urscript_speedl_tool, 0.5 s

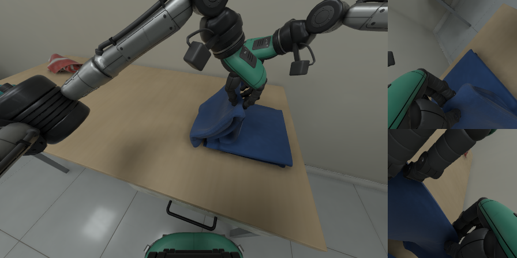R 163 214 434, 6 88 47, -95 -10 30, 3, tips 14 42 123, 16 61 126, 3 58 125, -12 52 121, -28 54 110. L 112 211 279, 0 96 27, -95 -9 30, 0, tips 16 -45 122, 22 -62 126, 3 -59 126, -13 -55 122, -28 -54 109. Base. Head 0 35. Camera 1196, 0 75 66, 100 0 0

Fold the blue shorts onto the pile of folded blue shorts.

speedl(in_tool([0.011, -0.086, 0.028, -0.12, 0.00, 0.07]), a=5) # right
rq_move(255) # right
set_thumb([0.000, 0.000, 0.000]) # right
set_index([0.000, 0.000, 0.000]) # right
set_middle([0.000, 0.000, 0.000]) # right
set_ring([0.000, 0.000, 0.000]) # right
set_little([0.000, 0.000, 0.000]) # right
speedl(in_tool([0.007, -0.083, 0.033, -0.09, 0.00, 0.03]), a=5) # left
rq_move(255) # left
set_thumb([0.000, 0.000, 0.000]) # left
set_index([0.000, 0.000, 0.000]) # left
set_middle([0.000, 0.000, 0.000]) # left
set_ring([0.000, 0.000, 0.000]) # left
set_little([0.000, 0.000, 0.000]) # left
set_base([0.000, 0.000, 0.000])
set_head([0.00, 0.00])
